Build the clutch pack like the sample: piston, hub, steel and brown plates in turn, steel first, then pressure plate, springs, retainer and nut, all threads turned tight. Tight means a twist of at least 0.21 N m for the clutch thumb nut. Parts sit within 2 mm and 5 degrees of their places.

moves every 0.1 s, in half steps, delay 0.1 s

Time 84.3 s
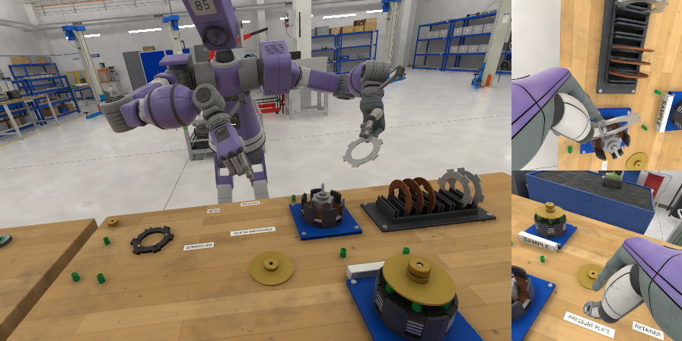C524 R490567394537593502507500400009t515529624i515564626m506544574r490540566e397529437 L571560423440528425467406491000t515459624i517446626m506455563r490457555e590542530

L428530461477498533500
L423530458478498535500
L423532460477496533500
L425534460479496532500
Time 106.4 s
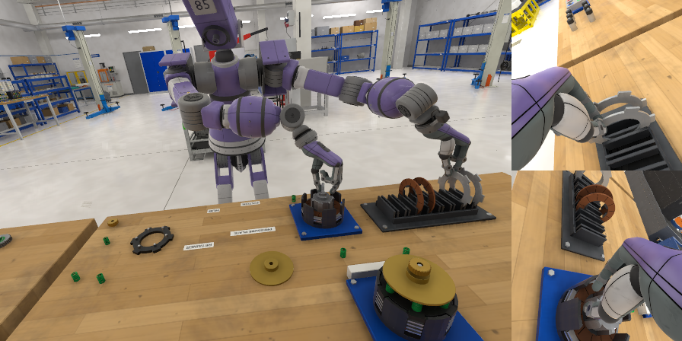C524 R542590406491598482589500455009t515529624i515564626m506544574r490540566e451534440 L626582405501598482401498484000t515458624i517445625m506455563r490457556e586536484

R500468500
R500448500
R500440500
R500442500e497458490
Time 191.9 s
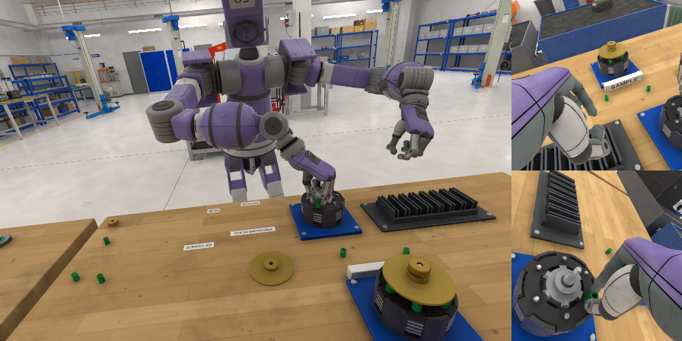C524 R533587388500600497590499456004t516533625i516559626m507545563r490543556e438534416 L585567401462593497493500600007t518469606i518437608m506457574r490460566e614532500

Rt500498500i500502500
R500500500t500494500i500507499m500499502r500499501
Ri499507499m500501504r500499505
Rt500498500i499505500m500500505r500499505
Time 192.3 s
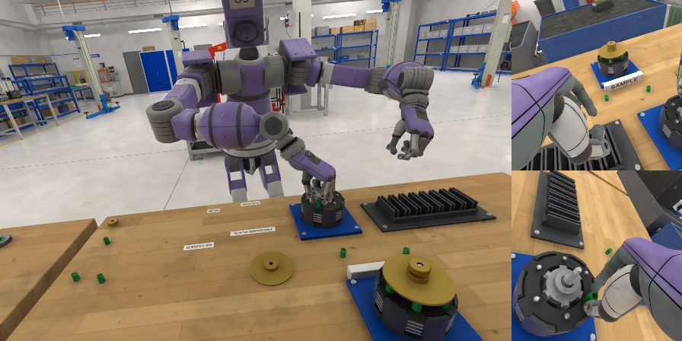C524 R533587388500600497590499456012t516528625i516564625m507545565r490542558e438534416 L585567401462593497493500600007t518469606i518437608m506457574r490460566e614532500

Ri499501500r500499505
Rm500497505r500499505
Rm499498505r500499504
Rm499500505r500499503
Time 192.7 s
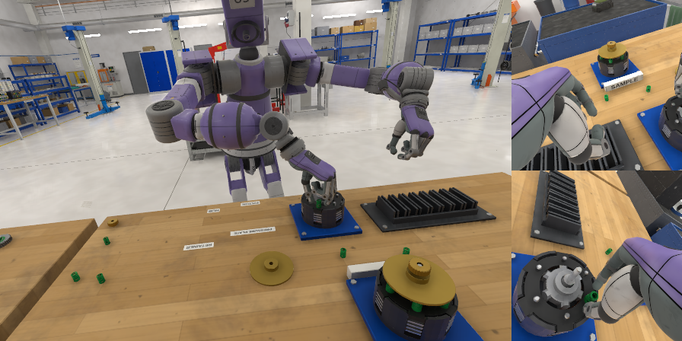C524 R533587388500600497590499456011t516528625i515566626m507543571r490541564e438534416 L585567401462593497493500600007t518469606i518437608m506457574r490460566e614532500

Rm500500502
Rm500501502
R500496500
R498478500
R490458499t500498500i500502500
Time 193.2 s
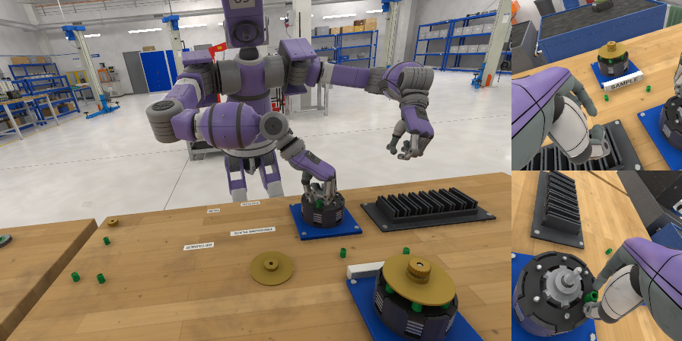C524 R533586388500600497590499456011t516528625i515566626m506544574r490540566e437533416 L585567401462593497493500600007t518469606i518437608m506457574r490460566e614532500

R462452498500504500500t500497500i500503500
R428460500500508500500i500502500e430474505
R403482498500510500500e409482516
R393500497502510500500e404492524
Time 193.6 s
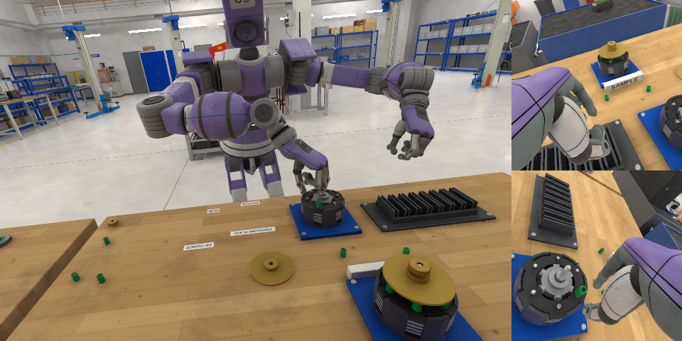C524 R523578388500600497588498453015t515526625i515568626m506544574r490540566e425529417 L585567401462593497493500600007t518469606i518437608m506457574r490460566e614532500

R389512498502512500500
R389516498502512500500
R391514497502510500500
R391516497502510502500
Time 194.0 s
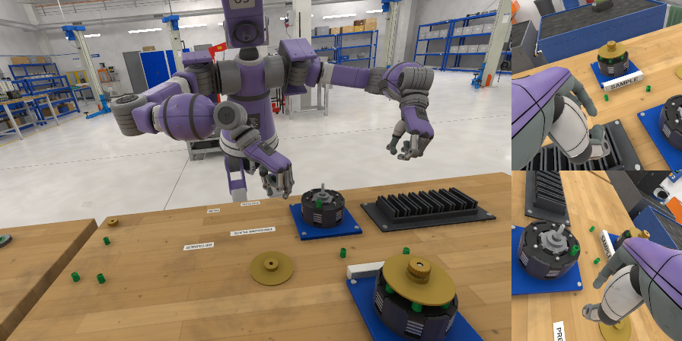C524 R501580388501600497584498446016t515525625i515568626m506544574r490540566e406529425 L585567401462593497493500600007t518469606i518437608m506457574r490460566e614532500

R391514497500512502500
R391514497500512500500e426484556
R393516497502510500500
R391516497502510500500
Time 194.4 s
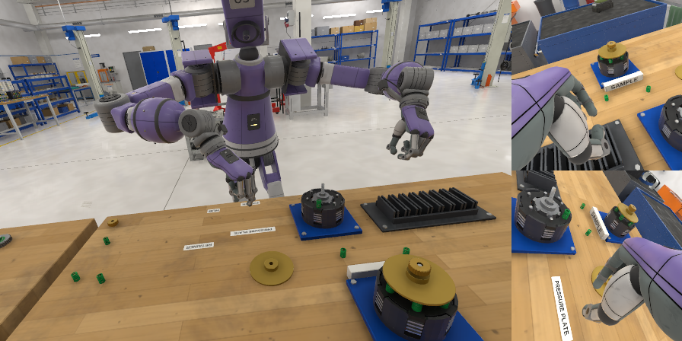C524 R478583388500600498580498439016t515525625i515568626m506544574r490540566e390526438 L585567401462593497493500600007t518469606i518437608m506457574r490460566e614532500

R393516497502512500500
R391514497500512500500
R393514497500510502500
R391514497502510502500
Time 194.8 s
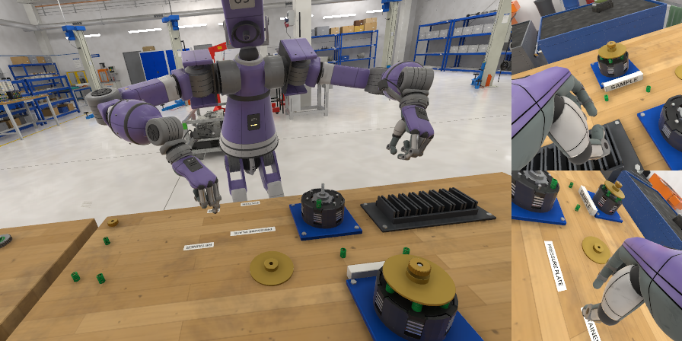C524 R456586388501600498575498433016t515525625i515568626m506544574r490540566e379523451 L585567401462593497493500600007t518469606i518437608m506457574r490460566e614532500

R391514497502512500500
R391516497500512500500
R393516497500512500500
R391516497502510500500
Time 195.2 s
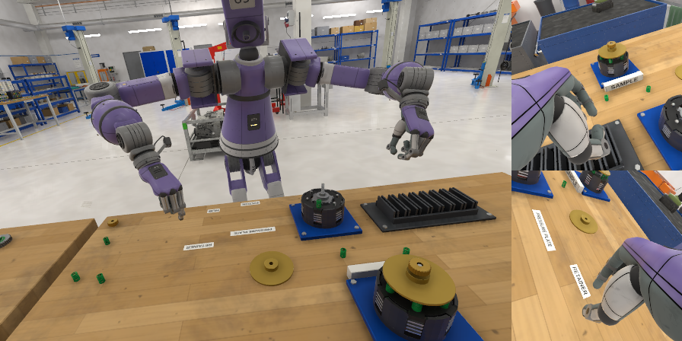C524 R434589388500600499569499428016t515525625i515568626m506544574r490540566e373519463 L585567401462593497493500600007t518469606i518437608m506457574r490460566e614532500

R393514497502510500500
R393514497500512502500
R393514499500512502500
R393514499500510500500
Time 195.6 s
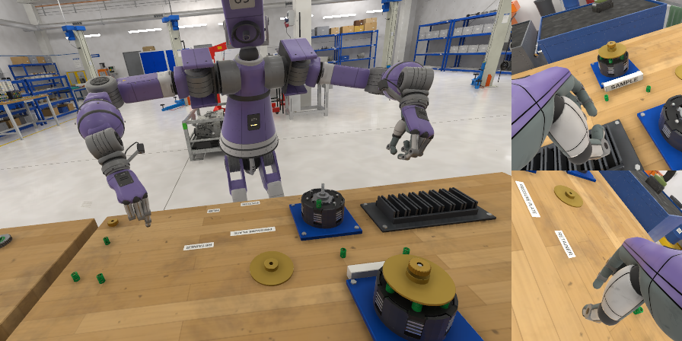C524 R411592388500600499563499422016t515525625i515568626m506544574r490540566e370516470 L585567401462593497493500600007t518469606i518437608m506457574r490460566e614532500

R403514498500510500500
R411514497500508502500
R425510498500508502500
R441508498500506500500
